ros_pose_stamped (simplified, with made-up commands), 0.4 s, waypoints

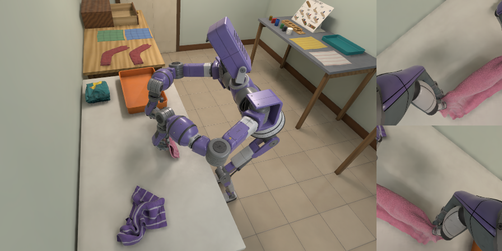R 518 -102 111, -49 0 -87, 87 1 -49, 0, tips 15 35 125, 21 49 125, 4 49 125, -13 47 122. L 515 106 111, -49 0 -87, -87 0 49, 0, tips 16 -35 125, 22 -49 125, 8 -50 126, -12 -47 122. Base. Camera 661 859 1034, -23 -66 -71, -96 28 5
right_pose: {position: {x: 0.5178, y: -0.1022, z: 0.1106}, orientation: {x: -0.682, y: -0.687, z: 0.179, w: 0.178}}
right_gripper: {position: 0.0000}
right_thumb: {thumb_x: 0.0150, thumb_y: 0.0346, thumb_z: 0.1248}
right_index: {index_x: 0.0213, index_y: 0.0493, index_z: 0.1253}
right_middle: {middle_x: 0.0039, middle_y: 0.0487, middle_z: 0.1248}
right_ring: {ring_x: -0.0129, ring_y: 0.0474, ring_z: 0.1221}
left_pose: {position: {x: 0.5155, y: 0.1062, z: 0.1111}, orientation: {x: 0.684, y: -0.684, z: -0.178, w: 0.180}}
left_gripper: {position: 0.0000}
left_thumb: {thumb_x: 0.0161, thumb_y: -0.0349, thumb_z: 0.1245}
left_index: {index_x: 0.0223, index_y: -0.0492, index_z: 0.1254}
left_middle: {middle_x: 0.0083, middle_y: -0.0499, middle_z: 0.1258}
left_ring: {ring_x: -0.0123, ring_y: -0.0468, ring_z: 0.1220}
base: {forward: 0.0000, left: 0.0000, turn_left: 0.000}

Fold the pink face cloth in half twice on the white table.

right_pose: {position: {x: 0.5411, y: -0.1019, z: 0.1021}, orientation: {x: -0.680, y: -0.685, z: 0.186, w: 0.182}}
right_thumb: {thumb_x: 0.0193, thumb_y: 0.0705, thumb_z: 0.1076}
right_index: {index_x: 0.0185, index_y: 0.0274, index_z: 0.1143}
right_middle: {middle_x: 0.0046, middle_y: 0.0398, middle_z: 0.1199}
right_ring: {ring_x: -0.0128, ring_y: 0.0477, ring_z: 0.1221}
left_pose: {position: {x: 0.5391, y: 0.1068, z: 0.1014}, orientation: {x: 0.683, y: -0.682, z: -0.183, w: 0.185}}
left_thumb: {thumb_x: 0.0194, thumb_y: -0.0701, thumb_z: 0.1081}
left_index: {index_x: 0.0179, index_y: -0.0277, index_z: 0.1147}
left_middle: {middle_x: 0.0046, middle_y: -0.0385, middle_z: 0.1194}
left_ring: {ring_x: -0.0123, ring_y: -0.0477, ring_z: 0.1220}
base: {forward: 0.0001, left: 0.0000, turn_left: 0.000}
